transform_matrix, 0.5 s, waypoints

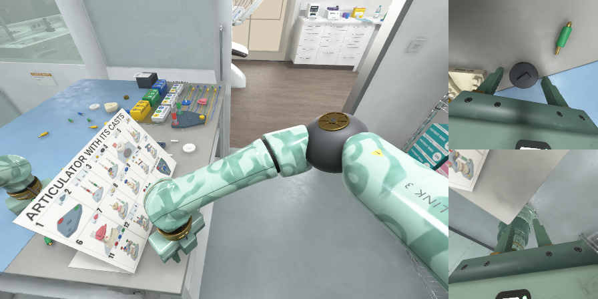R 304 99 100, -1 0 -100, 72 -69 0, 40. L 453 573 16, 0 1 -100, -78 63 1, 80. Base. Head 0 42. Camera 115 0 605, 74 0 -67, 0 -100 0
right matrix: 0.695 0.719 -0.007 0.304 0.719 -0.695 0.000 0.099 -0.005 -0.005 -1.000 0.100; gripper: 0.040
left matrix: -0.628 -0.779 -0.003 0.453 -0.779 0.628 0.009 0.573 -0.005 0.008 -1.000 0.016; gripper: 0.080
base: 0.000 0.000 0.000
head: -0.001 0.732

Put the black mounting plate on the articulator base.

right matrix: 0.695 0.719 -0.008 0.304 0.719 -0.695 -0.001 0.099 -0.006 -0.005 -1.000 0.100
left matrix: -0.628 -0.779 -0.002 0.452 -0.779 0.628 0.009 0.573 -0.006 0.007 -1.000 0.014; gripper: 0.052
